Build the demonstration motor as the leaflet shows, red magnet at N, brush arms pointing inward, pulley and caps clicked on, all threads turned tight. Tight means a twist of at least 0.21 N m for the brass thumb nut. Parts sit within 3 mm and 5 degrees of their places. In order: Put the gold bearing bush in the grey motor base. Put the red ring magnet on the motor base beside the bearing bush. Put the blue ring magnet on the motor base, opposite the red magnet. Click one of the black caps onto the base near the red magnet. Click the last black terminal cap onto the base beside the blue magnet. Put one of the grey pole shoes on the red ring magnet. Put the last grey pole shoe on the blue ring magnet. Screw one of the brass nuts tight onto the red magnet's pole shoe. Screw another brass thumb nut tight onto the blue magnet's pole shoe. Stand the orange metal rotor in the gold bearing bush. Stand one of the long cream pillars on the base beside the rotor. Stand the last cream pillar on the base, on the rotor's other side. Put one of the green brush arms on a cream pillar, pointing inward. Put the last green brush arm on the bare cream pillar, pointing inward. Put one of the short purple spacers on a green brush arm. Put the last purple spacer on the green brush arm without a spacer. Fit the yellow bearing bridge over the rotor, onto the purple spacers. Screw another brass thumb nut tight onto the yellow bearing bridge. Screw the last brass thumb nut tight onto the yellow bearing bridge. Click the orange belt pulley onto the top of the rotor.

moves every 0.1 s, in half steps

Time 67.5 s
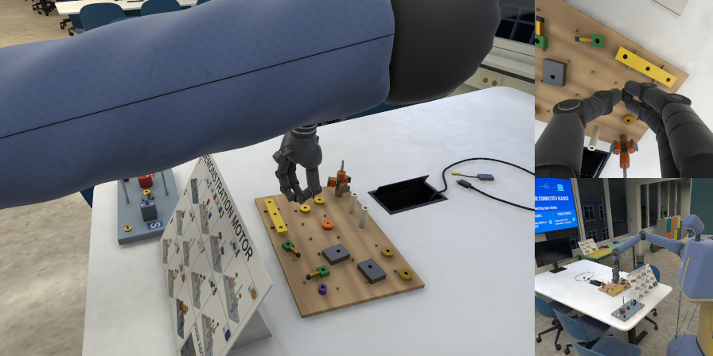C535 R510632428498600503437496578003t500486676i515510677m485513678e521511322

R410452557e481476564
R403458551e480482562
R401462548t500506498i500499500m500493498e479482560
R398466540m500493497e478486558
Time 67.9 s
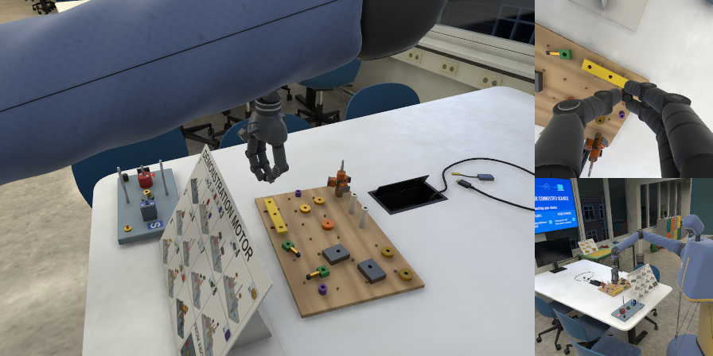C535 R490624439498600503437496578003t500486676i515510677m485514678e516506334

R393466536e479484554
R389470527t500507498i500498499m500492497e478486552
R386474519e479488549
R385480509e481492544
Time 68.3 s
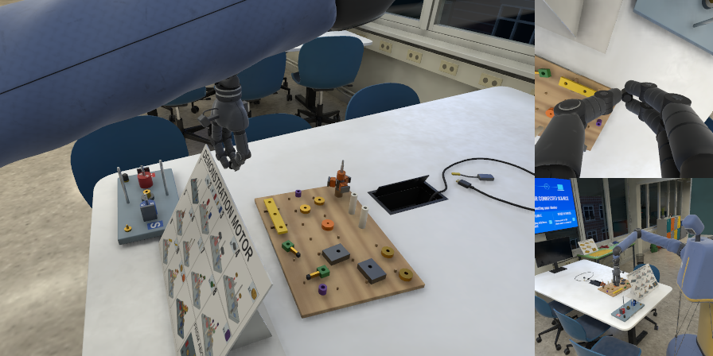C535 R468619444498600503437496578003t500486676i515511677m485514678e511501346

R385482500t500507497e480494542
R384486492t500508496i500496498m500491496e481494540
R385490485t500509496m500490496e481498540
R388496472t500510496i500495498m500489496e483500534
